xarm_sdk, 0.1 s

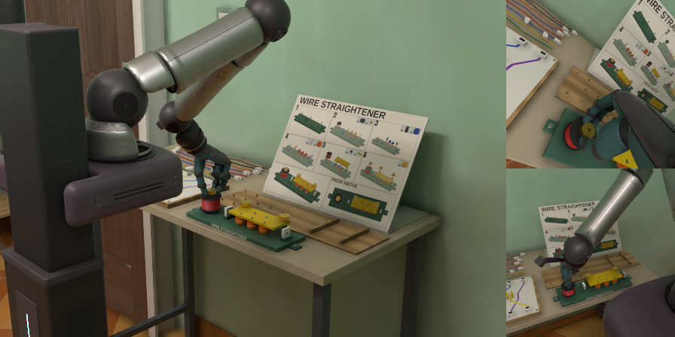R 434 167 68, -1 2 -100, 100 -9 -1, 19, tips 14 28 124, 23 62 125, 6 63 125, -10 43 56, -22 42 51. Base. Camera -634 -1068 632, 67 68 -30, 71 -70 0
arm.set_servo_cartesian([433.9, 166.5, 67.7, -179.4, -0.9, 84.8])
arm.set_gripper_position(168)
arm.move_thumb(14.3, 28.4, 124.2)
arm.move_index(23.5, 61.5, 125.0)
arm.move_middle(6.0, 63.0, 125.1)
arm.move_ring(-10.3, 43.0, 56.0)
arm.move_little(-22.1, 42.0, 51.1)
base.move(0.0, 0.0, 0.0)

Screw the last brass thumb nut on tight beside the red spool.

arm.set_servo_cartesian([433.9, 168.2, 67.9, -179.9, -0.1, 47.3])
arm.set_gripper_position(35)
arm.move_thumb(16.7, 42.2, 120.4)
arm.move_index(23.1, 58.7, 124.1)
arm.move_middle(5.8, 57.5, 123.2)
arm.move_ring(-10.7, 42.5, 55.8)
arm.move_little(-21.7, 41.9, 51.1)
base.move(-0.1, -0.1, 0.0)
